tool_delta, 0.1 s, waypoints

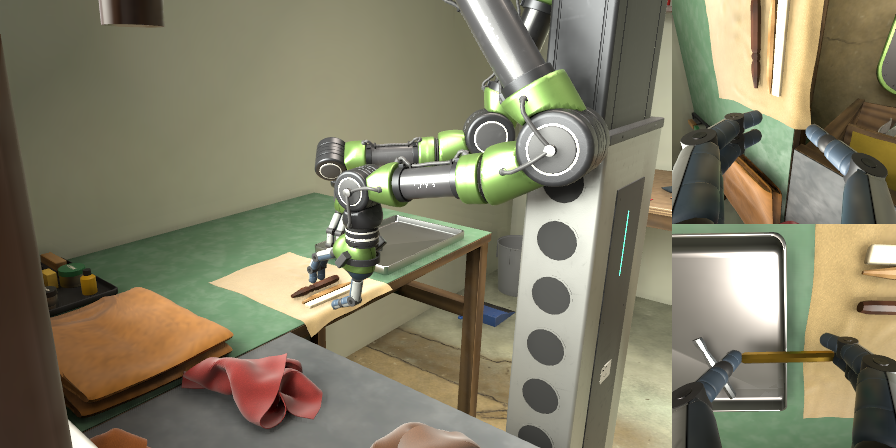R 30 480 1352, 0 100 0, -61 0 -79, 92, tips 0 -56 145, 12 47 147, -12 60 146. L -21 462 1046, -46 77 45, 55 64 -54, 48, tips 0 33 146, 12 -32 147, -12 -32 146. Base. Camera 534, 0 30 95, 100 1 0

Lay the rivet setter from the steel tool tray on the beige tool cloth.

R512542500500501493487t500504500i500504500m500489501 L501499499499501501501t500500500i500500501m500500501 B501500500
